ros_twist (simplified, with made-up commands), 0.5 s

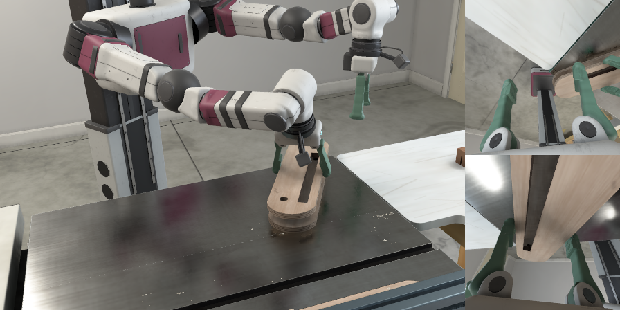R 571 -72 46, -15 34 -93, -92 -40 0, 90. L 603 131 121, 0 -8 -100, 32 -95 8, 100. Camera 1073 -880 542, -58 68 -44, 78 63 -6

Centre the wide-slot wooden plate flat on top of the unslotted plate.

right_twist: {linear: {x: 0.000, y: 0.001, z: -0.013}, angular: {x: 0.00, y: 0.00, z: 0.00}}
right_gripper: {position: 0.078}
left_twist: {linear: {x: 0.000, y: 0.000, z: 0.000}, angular: {x: 0.00, y: 0.00, z: 0.00}}
left_gripper: {position: 0.100}
